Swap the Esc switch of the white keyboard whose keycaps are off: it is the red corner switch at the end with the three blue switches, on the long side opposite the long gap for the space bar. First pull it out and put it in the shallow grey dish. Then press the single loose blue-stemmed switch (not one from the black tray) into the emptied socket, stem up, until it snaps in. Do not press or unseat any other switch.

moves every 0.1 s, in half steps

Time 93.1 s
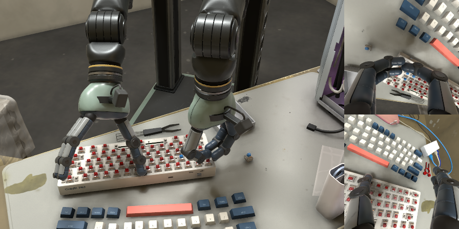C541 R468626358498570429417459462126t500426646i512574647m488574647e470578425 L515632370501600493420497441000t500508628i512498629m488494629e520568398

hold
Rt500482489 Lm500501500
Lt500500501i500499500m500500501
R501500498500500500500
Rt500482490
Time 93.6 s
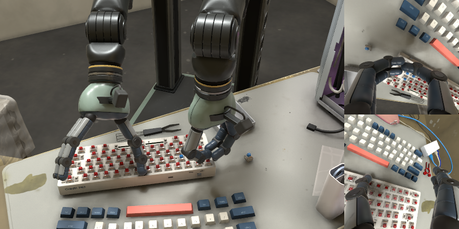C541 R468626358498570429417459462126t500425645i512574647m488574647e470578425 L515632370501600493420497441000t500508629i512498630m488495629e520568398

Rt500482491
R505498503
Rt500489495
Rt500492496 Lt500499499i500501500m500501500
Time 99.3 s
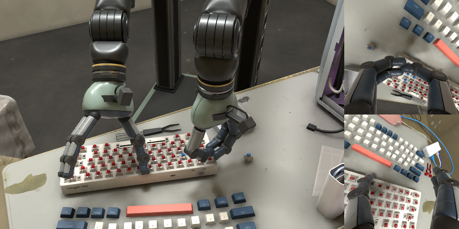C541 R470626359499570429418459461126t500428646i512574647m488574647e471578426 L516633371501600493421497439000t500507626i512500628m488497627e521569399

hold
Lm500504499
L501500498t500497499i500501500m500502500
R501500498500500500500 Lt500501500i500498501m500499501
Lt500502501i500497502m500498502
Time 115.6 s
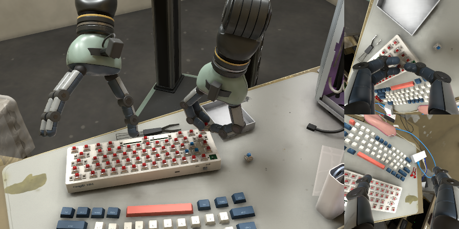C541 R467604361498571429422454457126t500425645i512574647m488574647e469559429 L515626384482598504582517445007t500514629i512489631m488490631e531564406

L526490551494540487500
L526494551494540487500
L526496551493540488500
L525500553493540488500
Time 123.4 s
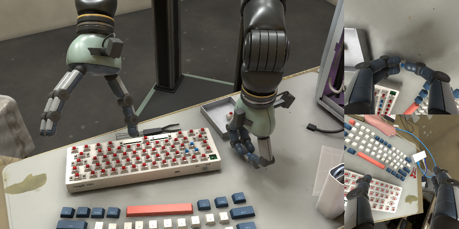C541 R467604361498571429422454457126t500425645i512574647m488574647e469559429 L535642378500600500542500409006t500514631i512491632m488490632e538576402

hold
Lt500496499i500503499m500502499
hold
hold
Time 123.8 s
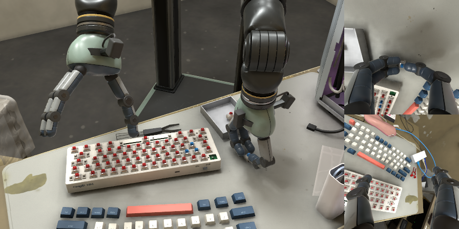C541 R467604361498571429422454457126t500425645i512574647m488574647e469559429 L535642378500600500542500409007t500513629i512490631m488489631e538576402

hold
hold
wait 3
L499494502
L497486501
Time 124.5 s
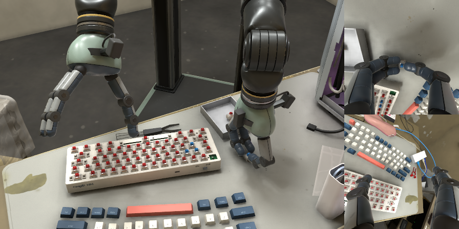C541 R467604361498571429422454457126t500425645i512574647m488574647e469559429 L535641378500600500542500409005t500513630i512490632m488490631e538576402

L491466499499508504500
L481448497499516509500
L460438495500526514500i500504497m500501500
L439444491502530516500
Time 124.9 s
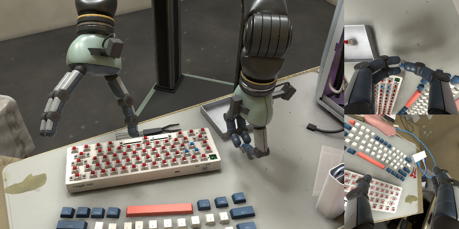C541 R467604361498571429422454457126t500425645i512574647m488574647e469559429 L531633377495600500533502406005t500513630i512490632m488492630e537570402

L424466488502530516500
L422488487500526514500
L440512489501518510500
L461524491
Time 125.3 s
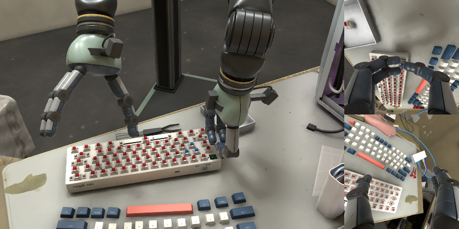C541 R467604361498571429422454457126t500425645i512574647m488574647e469559429 L519632375488599502519505402005t500513630i512490632m488492630e531567399

L480526494
L491518499
hold
hold
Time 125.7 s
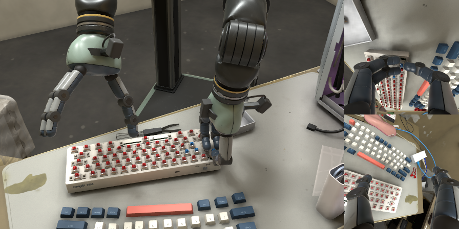C541 R467604361498571429422454457126t500425645i512574647m488574647e469559429 L517635375487599502518505402005t500513630i512490632m488492630e529571398

hold
L503500499498496503500
L503502499498492506500
hold
hold
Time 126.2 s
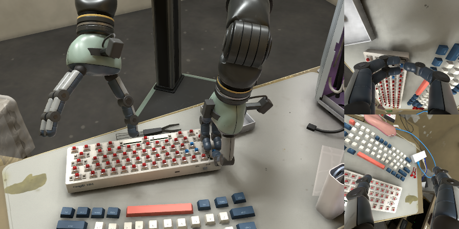C541 R467604361498571429422454457126t500425645i512574647m488574647e469559429 L517636375485599501521505402005t500513630i512490632m488492630e531571398

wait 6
L500500500
hold
L500502500
hold
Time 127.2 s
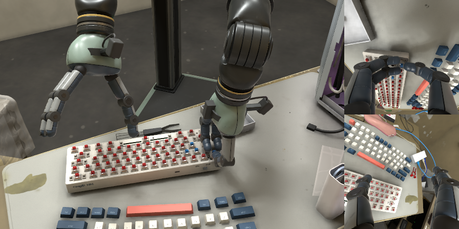C541 R467604361498571429422454457126t500425645i512574647m488574647e469559429 L517636375484599501521505402005t500513630i512490632m488492630e531571398

L500500500
hold
L500500500
hold
L500502500
hold
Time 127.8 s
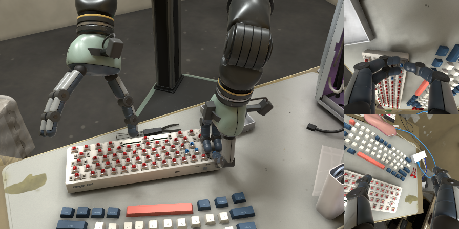C541 R467604361498571429422454457126t500425645i512574647m488574647e469559429 L517636374484599501521505402005t500513630i512490632m488492630e531572398

hold
hold
hold
hold
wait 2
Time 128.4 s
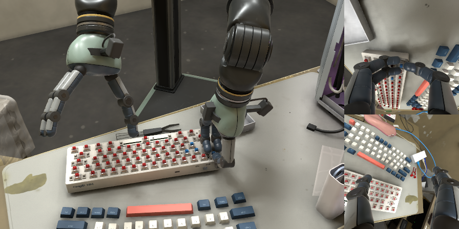C541 R467604361498571429422454457126t500425645i512574647m488574647e469559429 L517637374484599501521505402005t500512630i512490632m488492630e531572398

hold
hold
L500498500501500496500
L500498500501500491500
hold
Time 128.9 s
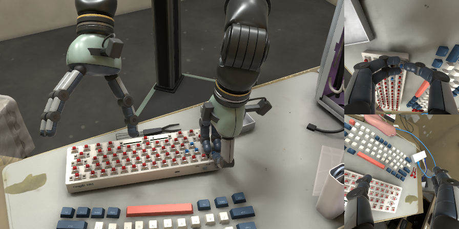C541 R467604361498571429422454457126t500425645i512574647m488574647e469559429 L517637374487599502521504402004t500512630i512490632m488492630e530572398

Lt500499499
L502498501i500501499
Lt500501500i500499500m500499500
Lt500502500i500498500m500498500
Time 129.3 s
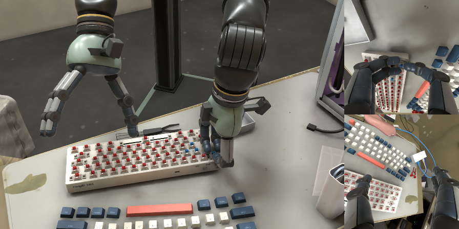C541 R467604361498571429422454457126t500425645i512574647m488574647e469559429 L517637374488599502522504402005t500513630i512489632m488492630e529572398

hold
Lt500501500
hold
Lm500498501
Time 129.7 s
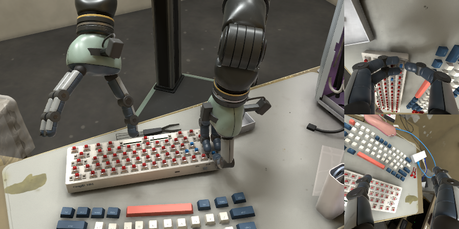C541 R467604361498571429422454457126t500425645i512574647m488574647e469559429 L517637374488599502522504402008t500514630i512488632m488491630e529572398

L500498500
hold
Lm500498501
Lm500498501
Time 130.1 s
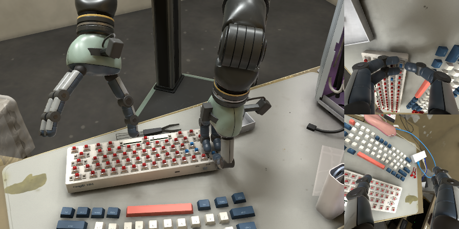C541 R467604361498571429422454457126t500425645i512574647m488574647e469559429 L517637374488599502522504402008t500514630i512488632m488490630e529572398

hold
hold
hold
hold
L499494502
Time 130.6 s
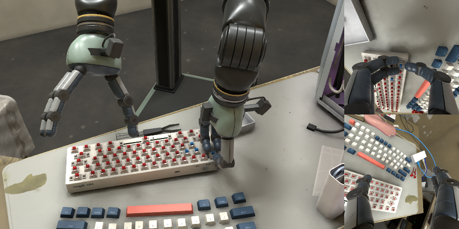C541 R467604361498571429422454457126t500425645i512574647m488574647e469559429 L517636374488599502522504402008t500514630i512488632m488490630e529572398

L499490502
L499482502m500499501
L499474502t500499500i500500499m500499500
L499464502
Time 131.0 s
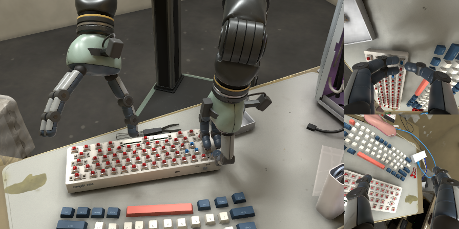C541 R467604361498571429422454457126t500425645i512574647m488574647e469559429 L517634375488599502522504402009t500514630i512488631m488489631e529570398

L499460504
L499462504
L499468504
L499478502
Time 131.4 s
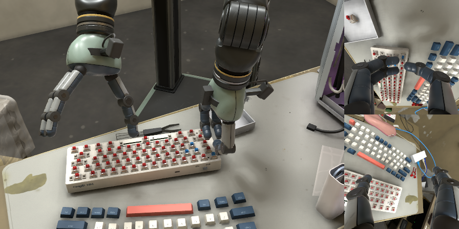C541 R467604361498571429422454457126t500425645i512574647m488574647e469559429 L517628375488599502522504402008t500513630i512488631m488488630e529565399

hold
hold
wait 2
Lt500507506i500493506m500493506
Lt500525516i500474516m500474516
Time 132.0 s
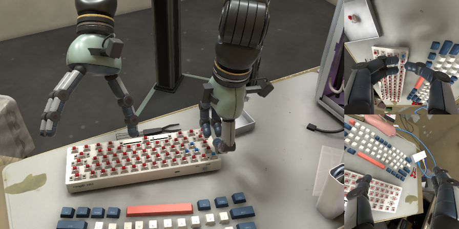C541 R467604361498571429422454457126t500425645i512574647m488574647e469559429 L517627375488599502522504402014t500516633i512485634m488485634e529564399

Lt500546517i500458517m500457517
Lt500552510i500450510m500450511
Lt500536502
Lt500520497
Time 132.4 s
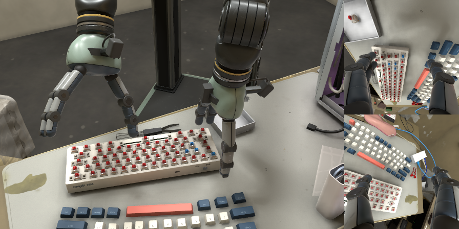C541 R467604361498571429422454457126t500425645i512574647m488574647e469559429 L517627375488599502522504402117t500569648i512434649m488434649e529564399

Lt500509497i500489497m500489497
Lm500493498
Li500495499
Lt500501500
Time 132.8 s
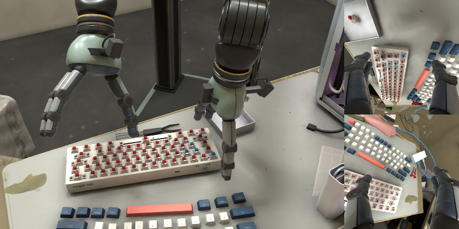C541 R467604361498571429422454457126t500425645i512574647m488574647e469559429 L517627375488599502522504402126t500575645i512426646m488426647e529564399

L499498504501500498500
L496494521503500495500
L491490539506502492500
L484486559509504489500
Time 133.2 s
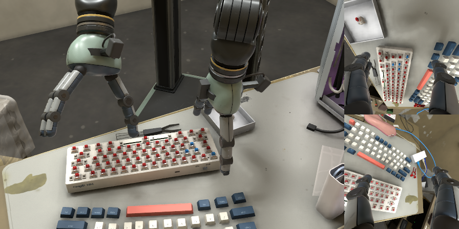C541 R467604360498571429422454457126t500425645i512574647m488574647e469559429 L517627378491600503521505402126t500575645i512426647m488426647e527563400

L481486572511506488500
L483492573511506488500
L486500565
L489512545
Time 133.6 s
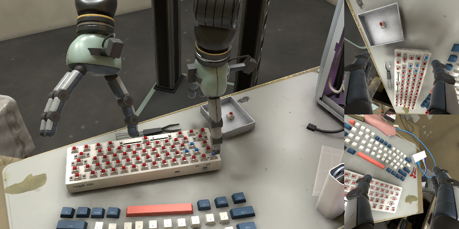C541 R467604361498571429422454457126t500425645i512574647m488574647e469559429 L514625390497600509519509402126t500575646i512426647m488426647e522562409

L495522526
L498524511501500498500
L499522502
L498514499
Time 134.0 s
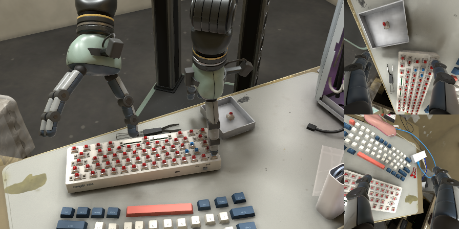C541 R467604361498571429422454457126t500425645i512574647m488574647e469559429 L514630393498600509519510402126t500575646i512426647m488426647e521565411

L498512499
L500510500
L500512500
L501514498
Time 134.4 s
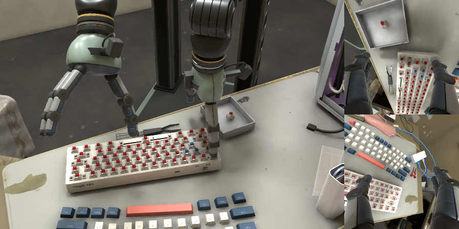C541 R467604361498571429422454457126t500425645i512574647m488574647e469559429 L514631393499600509519509402126t500576645i512426647m488426647e521567411

L501518498
hold
L502516501
L500514500506500502500
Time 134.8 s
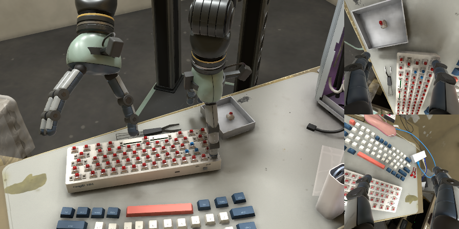C541 R467604361498570429422454457126t500425645i512574647m488574647e469559429 L514632393499600506519506402126t500576645i512426647m488426647e521567412

Lt500499501
Lt500498501
hold
L501512498
L501510498
L502500501
L502486501t500497501
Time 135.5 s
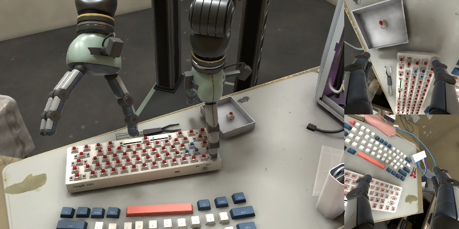C541 R467604361498571429422454457126t500425645i512574647m488574647e469559429 L514632393499600507519507402126t500576645i512426647m488426647e521567413

L501476503
L499464502
L500446507
L501430513t500501500
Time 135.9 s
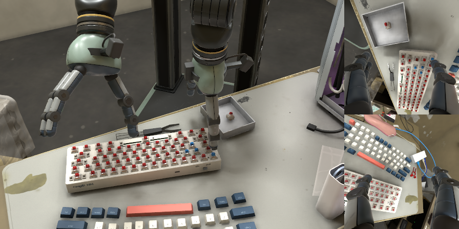C541 R467604361498571429422454457126t500425645i512574647m488574647e469559429 L514625393498600509519510402126t500573646i512426647m488426647e521563412

L504418527
L507416536
L508428542
L508446539
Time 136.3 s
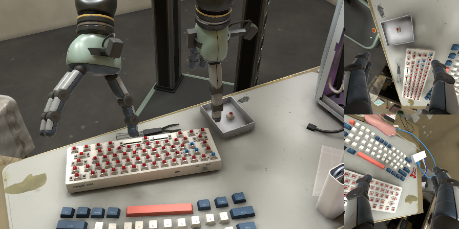C541 R467604361498571429422454457126t500425645i512574647m488574647e469559429 L515612399498600509519510402126t500575646i512426647m488426647e523552417

L506468528
hold
hold
hold
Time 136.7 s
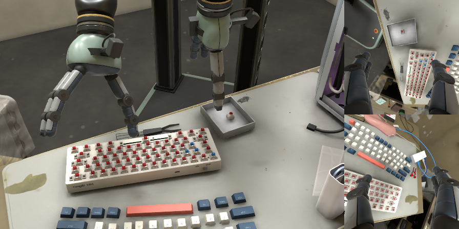C541 R467604361498571429422454457126t500425645i512574647m488574647e469559429 L515609402498600510519510402126t500575646i512426647m488426647e523549420

hold
hold
hold
hold
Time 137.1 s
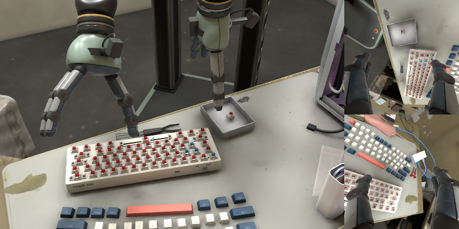C541 R467604361498571429422454457126t500425645i512574647m488574647e469559429 L515609402498599510519510402126t500575646i512426647m488426647e523549420

hold
hold
hold
hold
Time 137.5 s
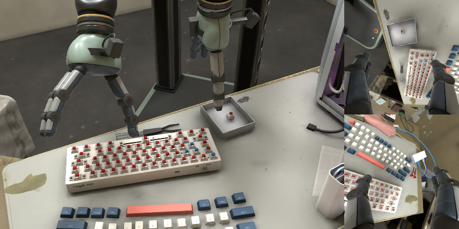C541 R467604361498571429422454457126t500425645i512574647m488574647e469559429 L515609402498599510519510402126t500575646i512426647m488426647e523549420

done
